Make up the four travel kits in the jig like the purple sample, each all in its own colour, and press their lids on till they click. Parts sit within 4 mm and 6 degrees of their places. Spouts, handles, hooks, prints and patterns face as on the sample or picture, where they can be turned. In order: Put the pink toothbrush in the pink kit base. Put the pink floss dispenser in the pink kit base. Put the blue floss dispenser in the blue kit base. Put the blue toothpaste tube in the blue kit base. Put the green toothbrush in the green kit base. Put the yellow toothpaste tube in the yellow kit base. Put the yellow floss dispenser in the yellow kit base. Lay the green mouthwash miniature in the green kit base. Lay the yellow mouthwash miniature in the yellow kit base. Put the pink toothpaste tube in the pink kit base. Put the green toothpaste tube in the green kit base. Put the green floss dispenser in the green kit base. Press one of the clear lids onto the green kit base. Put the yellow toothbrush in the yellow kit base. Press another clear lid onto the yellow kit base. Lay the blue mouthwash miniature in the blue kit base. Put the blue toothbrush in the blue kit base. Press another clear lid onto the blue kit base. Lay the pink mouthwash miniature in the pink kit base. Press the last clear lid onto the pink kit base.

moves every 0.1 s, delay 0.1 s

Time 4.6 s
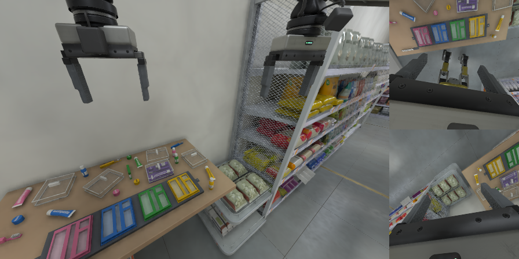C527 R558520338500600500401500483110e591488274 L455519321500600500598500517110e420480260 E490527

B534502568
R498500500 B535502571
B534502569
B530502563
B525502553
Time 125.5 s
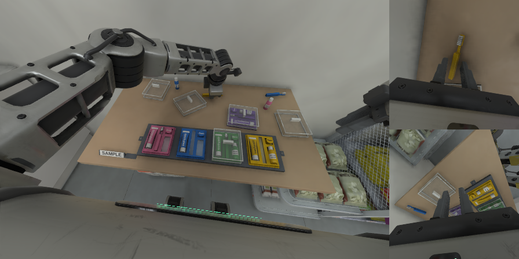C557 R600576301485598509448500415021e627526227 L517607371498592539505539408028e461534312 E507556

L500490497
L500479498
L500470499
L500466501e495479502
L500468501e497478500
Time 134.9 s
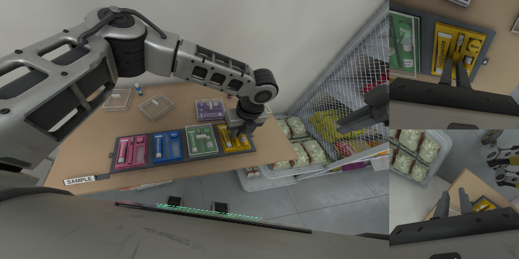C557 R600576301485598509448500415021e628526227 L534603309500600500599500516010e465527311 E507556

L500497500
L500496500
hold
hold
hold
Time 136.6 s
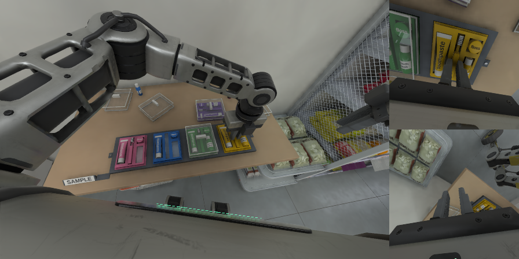C557 R600576301485598509448500415021e627525227 L534605309500600500599500516010e466527311 E507556

L500493500
L500494500
hold
L500498500
hold
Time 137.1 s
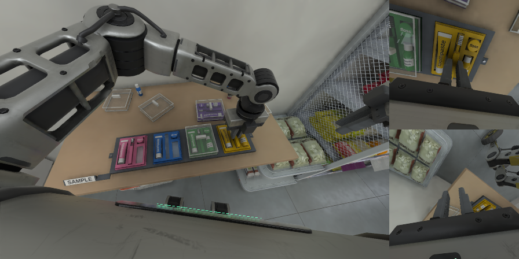C557 R600576301485598509448500415021e628526227 L534602309500600500599500516010e465526311 E507556

hold
L500501500504500500500
L500502501508500501500
L500502500506500501500
L500502500
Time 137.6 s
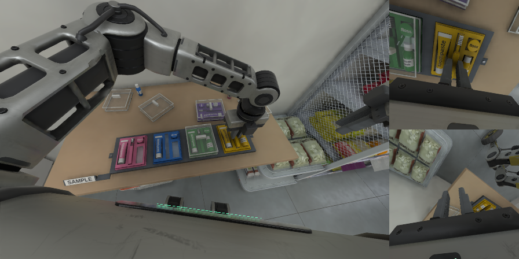C557 R600576301485598509448500415021e627526227 L534603310499600507599500516010e467525310 E507556

L500503500
L500504500
L500505500
L500505500
hold
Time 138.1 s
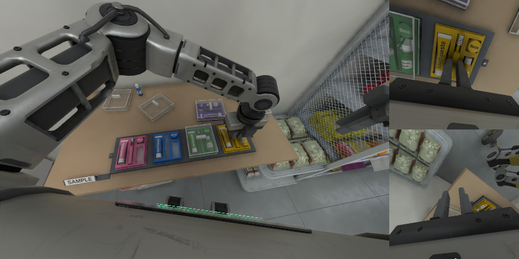C557 R600576301485598509448500415021e628526227 L534605310499600508599500516010e467526310 E507556

hold
L500500500
L500497500
L500494500
L500493500
L500495500
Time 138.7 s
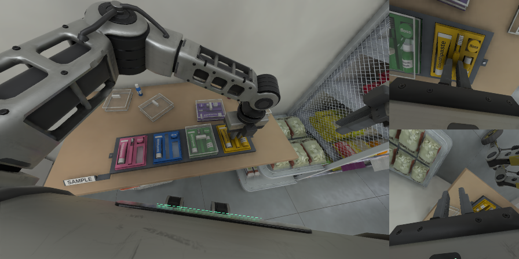C557 R600576301485598509448500415021e628526227 L534603310499600507599500516010e467525310 E507556

L500498500
hold
hold
L500501500497500500500
L500502499493500499500
L500502500494500499500
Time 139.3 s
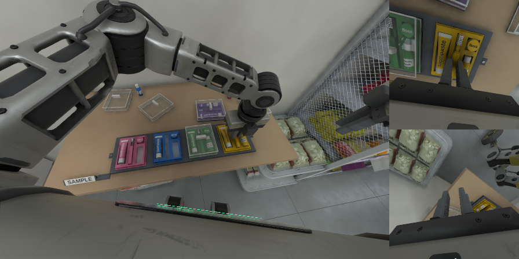C557 R600576301485598509448500415021e627526227 L534602309499600504599500516010e466526311 E507556

L500503500
L500503500
L500504500
L500505500
L500505500
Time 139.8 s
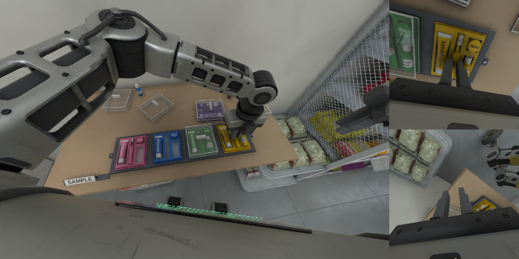C557 R600576301485598509448500415021e628526226 L534604309500600500599500516010e465528311 E507556

L500503500
L500501500
hold
hold
L500500500500500500505
L500500500500500500504
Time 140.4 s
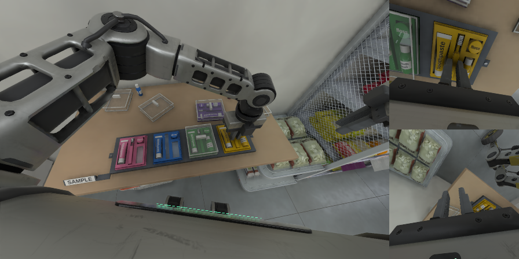C557 R600576301485598509448500415021e628526227 L534605309500600501599500516015e466528311 E507556

hold
R497500504500499500500 L500496500
R493500509500498499500 L500489500
R486500520500494498500 L497476501500501500500e496482501
R477500532500490497500 L493463501501503500500
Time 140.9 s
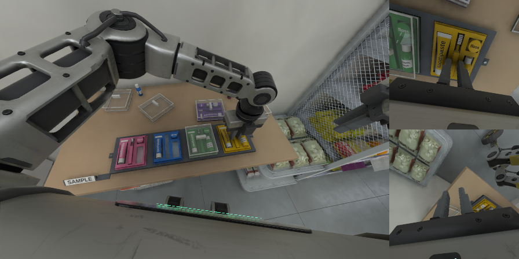C557 R597576305486599509451501413021e627525232 L534600310500600501599500516014e465524311 E507556

R469500542500485496500 L481456502501505499500
R464500549500481495500e484488563 L465456505501507499500
R461502552500478494500e476488566 L451464507501508499500
R461504553500476494500 L444473507502509500500
R462510552499476495500 L439483507502510500500
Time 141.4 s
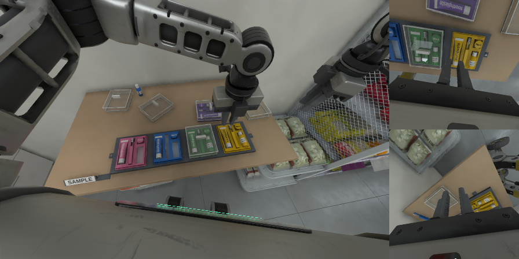C557 R578577331493600504485503401021e617520265 L514580312502600504600498503014e443512313 E507556

R463515550499477495500 L437488508502511499500
R468524543499480495500 L436494508502512499500
R476532533499483496500 L436497508502512500500e435500479
R486533521500488498500 L436499508502512501500e438502473
R495525510500493499500 L436499508503512500500e439508466
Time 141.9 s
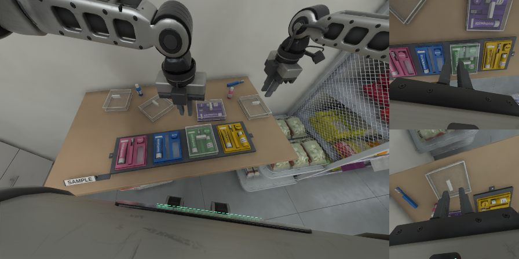C557 R563589350499600500518500402021e597526287 L484576315505600507599496484014e407511303 E507556

R500514503 L435500507503512500500e440511459
R500505501 L435501507503511500500e447511454
L436501508503511501500
L436500508503511501500
L436500508502510500500
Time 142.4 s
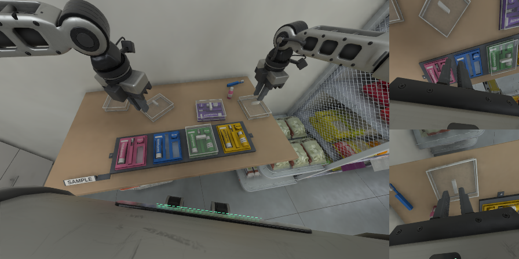C557 R563594351500600500521500402021e595527288 L446576320507599512592498461014e379518278 E507556

L436500508502509500500
L440500508502508501500
L446500507502507501500
L458501505502505501500
L473501504501503501500
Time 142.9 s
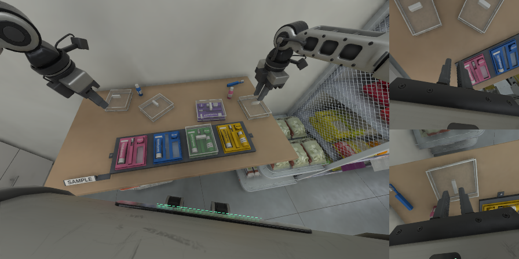C557 R563594351500600500521500402021e596527288 L419576323509599514586499450014e370525257 E507556

L486500503
hold
hold
R500501500
R501508499
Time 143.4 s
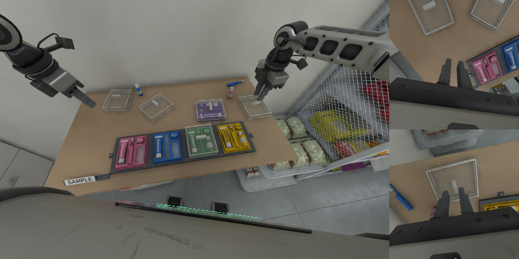C557 R563594351500600500521500402021e596527288 L413576324509599515585500448014e370526255 E507556

R502515498
R502518499
R501517500
R500513500
R500508500
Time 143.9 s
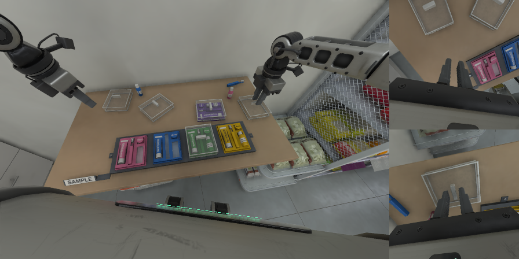C557 R563601351500600500521500402021e595531288 L413576324509599515585500448014e370526255 E507556

hold
hold
R500500500500500500486
hold
hold
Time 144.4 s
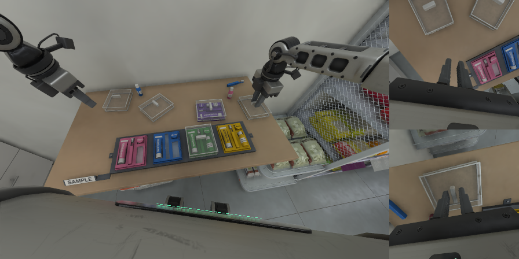C557 R563603351500600500521500402009e595531288 L413576324509599515585500448014e370526255 E507556

R500500500500500500497
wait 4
R500495500
R499488498
R495479493
R489473485
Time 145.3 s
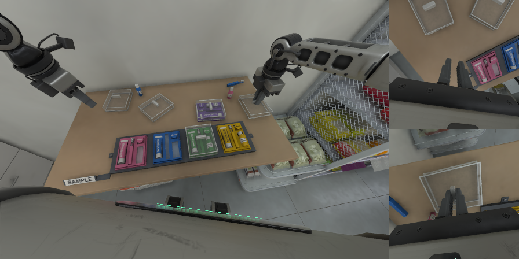C557 R562598350500600500521500402008e596529287 L413576324509599515585500448014e370526255 E507556

R479476473500501500500
R471483463500502500500e511486491
R467490457500502500500
R466496455500502500500
R466500454
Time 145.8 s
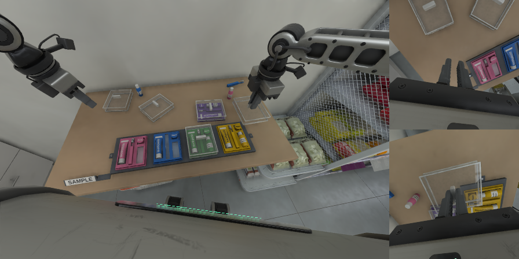C557 R546590328500600501518501402008e602524283 L413577324509599515585500448014e370526255 E507556

R466501455499501500500
R470503461499502500500
R475506468
R485509480
R493510491
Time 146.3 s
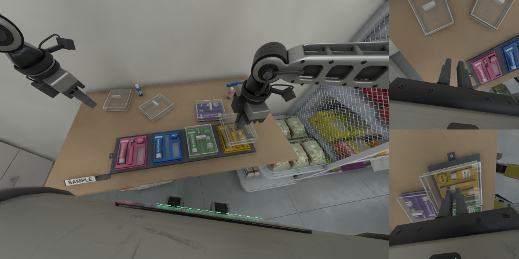C557 R534593312501600500516500401008e600525285 L413577324509599515585500448014e370526255 E507556

R498507498
hold
hold
hold
R500504501500500501500
R500508501e500502500
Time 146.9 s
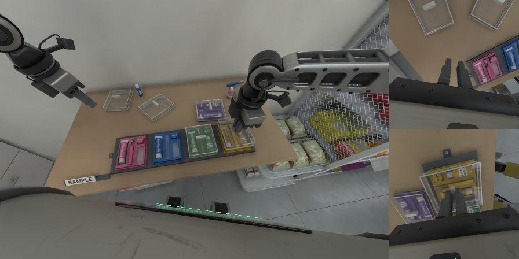C557 R533595312500600500516500401008e599526285 L413577324509599515585500448014e370526255 E507556

R501509500e500501500
R500508500
R500508500
R500507500
R500506500
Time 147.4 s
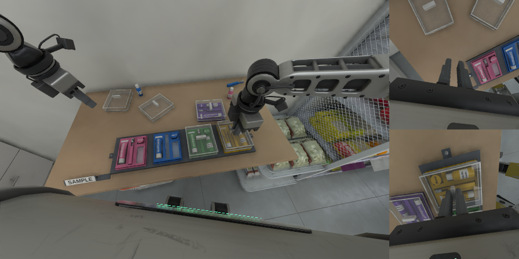C557 R534600312499600500516500401008e599527286 L413577324509599515585500448014e370526255 E507556

R500506500
hold
hold
L500500500
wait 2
R500504500
R500505500
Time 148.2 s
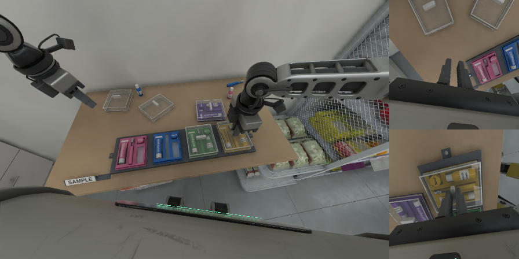C557 R534601312500600500516500401008e599528286 L413576324509599515585500448014e370526255 E507556

R500506500
R500507500
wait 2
R500504500
R500501500500500500513
R500500500
hold
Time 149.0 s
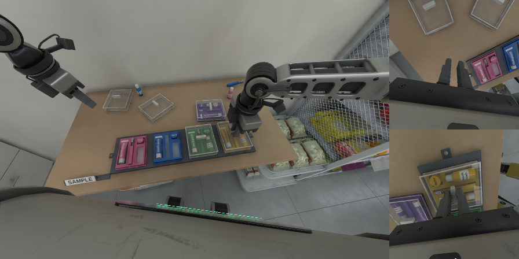C557 R534600312500600500516500401021e599528286 L413576324509599515585500448014e370526255 E507556

hold
R500499500 L500500501
R500494500 L503500505500497501500
R501485500 L506500512499491501500
R505472499500503501500 L510500521497481503500
R512462498500507502500 L514500529496472505520
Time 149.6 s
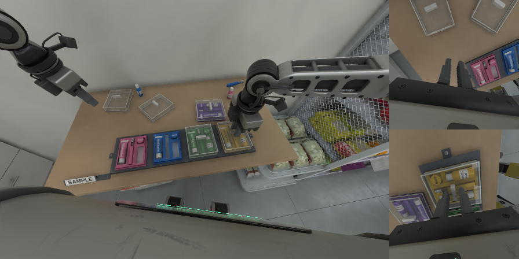C557 R534594311499600500515500401021e601525285 L416576329505599513592501461014e372524262 E507556

R528460496501512503500 L517500535497464507500e524483552
R544465493502515503500e536485459 L518500537499459509500e530481553
R555475491501518504500e540492448 L517499536501456510500e535484550
R559484490501519504500e537500442 L517501533503456510500e538489546
R561491490501520504500e531506439 L516503532505456511500e541492542
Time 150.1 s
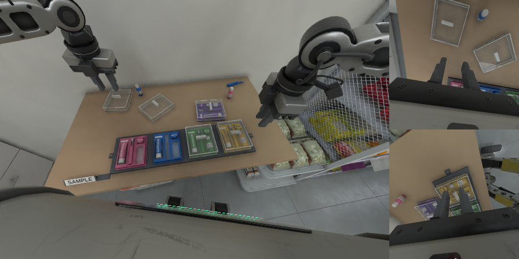C557 R554578308494600503490503401021e618520262 L424576346484598507596514525034e388516289 E507556

R562495490501520505500 L516503532507456511500
R562499490500519505500 L515505533510457512500
R561500490500518504500 L516507533512458513500
R556500491500515504500 L516512533514459514500
R548500492500511503500 L515517532516461514500
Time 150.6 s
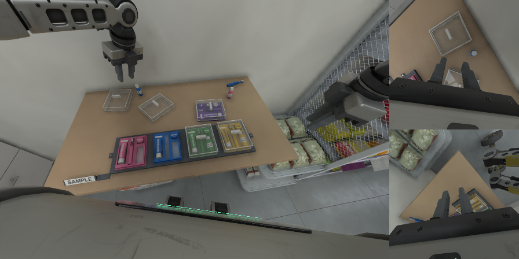C557 R590576303486599509454501411021e627525233 L433580365457590498537519591034e415517308 E507556

R534500494499507502500 L513523527516466513500
R521500497499504500500 L509526521514472511500
R509500499500502500500 L505524513511480508500
R503500500 L502517506507488505500
L500509502
